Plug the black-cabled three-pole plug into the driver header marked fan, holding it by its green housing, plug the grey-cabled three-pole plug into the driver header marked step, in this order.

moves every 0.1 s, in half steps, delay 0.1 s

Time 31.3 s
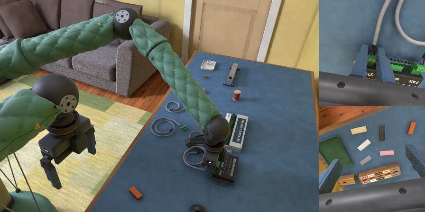C537 R449628355500600500548500588110e362591266 L548697408503600499537500593019e466586490

hold
L498496501
L496490501
L493478502
L491466502
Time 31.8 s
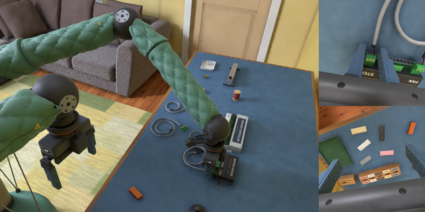C537 R449628355500600500548500588110e362591266 L548696408503600499538500593023e465585491

L486452505500500500514
L477440508
L469434514500500500528
L462430517
L460440516500500500523
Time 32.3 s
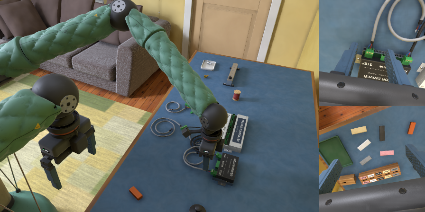C537 R449628355500600500548500588110e362591266 L543682410503600498538500593059e461576499

L461452514
L468468512500500500510
L477480508
L484490504
L491496502
